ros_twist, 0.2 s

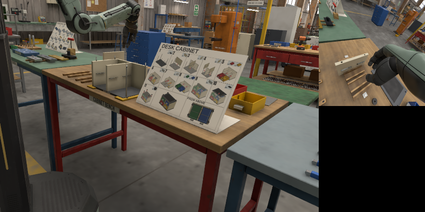R 566 299 1055, -20 11 -97, 55 83 -2, 29, tips 19 32 148, 31 81 150, 8 81 150, -13 48 80. Base. Camera 44 -1230 1233, 44 83 -34, 89 -44 6

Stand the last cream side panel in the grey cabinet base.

twist: {linear: {x: -0.049, y: 0.101, z: 0.011}, angular: {x: 0.04, y: -0.02, z: 1.01}}
gripper: {position: 0.029}
thumb: {thumb_x: 0.000, thumb_y: 0.000, thumb_z: 0.000}
index: {index_x: 0.000, index_y: 0.000, index_z: 0.000}
middle: {middle_x: 0.000, middle_y: 0.000, middle_z: 0.000}
ring: {ring_x: 0.000, ring_y: 0.000, ring_z: 0.000}
cmd_vel: {linear: {x: 0.000, y: 0.000}, angular: {z: 0.00}}
